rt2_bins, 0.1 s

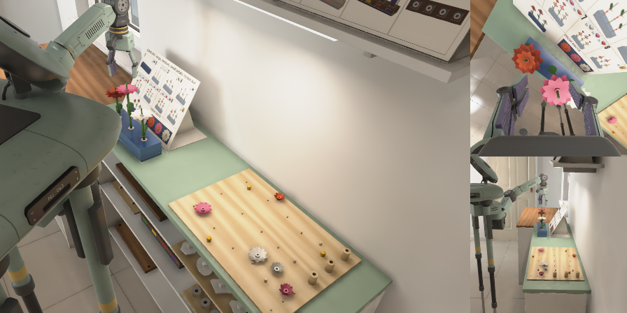R 777 168 281, 1 0 -100, 12 -99 0, 70. Base. Camera -362 -563 878, 78 19 -59, 29 -95 7

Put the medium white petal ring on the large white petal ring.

0 117 113 130 128 128 128 105 128 128 128
